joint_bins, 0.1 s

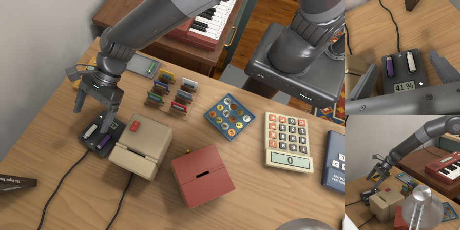R joints 23 42 -31 98 99 46 66, 641 -436 103, 76 -6 -64, -8 -100 0, 96. Camera 703 -129 633, -34 -19 -92, -51 86 1

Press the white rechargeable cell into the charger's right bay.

done
